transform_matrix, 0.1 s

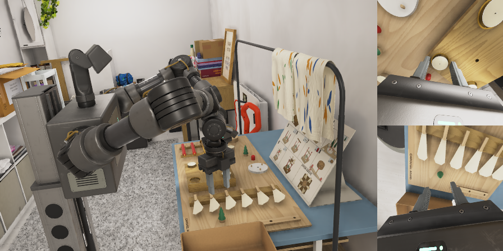R 467 -238 881, 0 0 -100, 89 46 0, 50. L 532 131 803, 0 1 -100, -86 -51 -1, 50. Base. Camera 349 -1137 1407, 5 95 -32, 99 -8 -11
right matrix: -0.461 0.887 0.000 0.467 0.887 0.461 0.001 -0.238 0.001 0.001 -1.000 0.881; gripper: 0.050
left matrix: 0.507 -0.862 0.004 0.532 -0.862 -0.507 0.007 0.131 -0.003 -0.007 -1.000 0.803; gripper: 0.050
base: 0.000 0.000 0.000

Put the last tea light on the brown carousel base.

right matrix: -0.461 0.888 0.000 0.467 0.888 0.461 0.002 -0.238 0.001 0.001 -1.000 0.881
left matrix: 0.526 -0.851 0.004 0.535 -0.851 -0.526 0.006 0.137 -0.003 -0.007 -1.000 0.823
